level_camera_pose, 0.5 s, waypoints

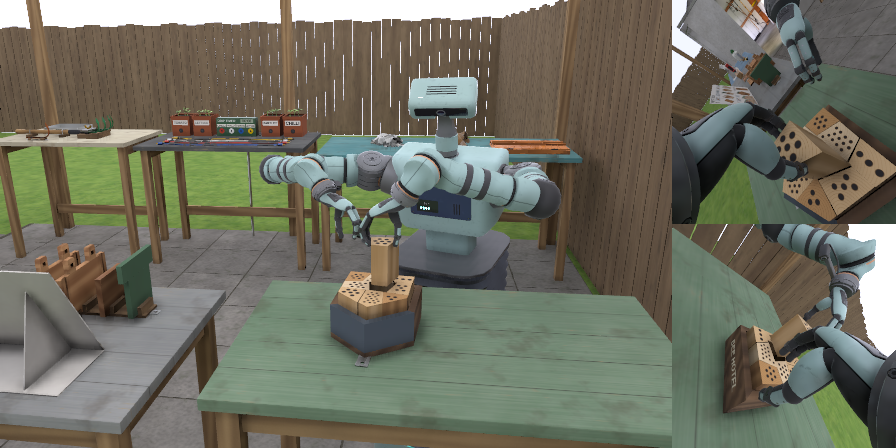R 25 475 1411, 16 96 -21, 60 -26 -76, 52, tips 13 7 104, 18 72 105, 3 71 105. L 99 446 1270, 1 100 0, 96 -1 -28, 47, tips 13 -9 104, 18 -70 105, 3 -67 105. Base. Camera 1491, 0 30 95, 100 2 0
R506619603516596479560474424052t500500500i500500500m500500500 L525611568501600500596499472047t500500500i500500500m500500500 B500500500

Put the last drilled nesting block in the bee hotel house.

R506619603516597479560474424053t500499500 L524622567500600499596500471033t501486498i500509499m500505499
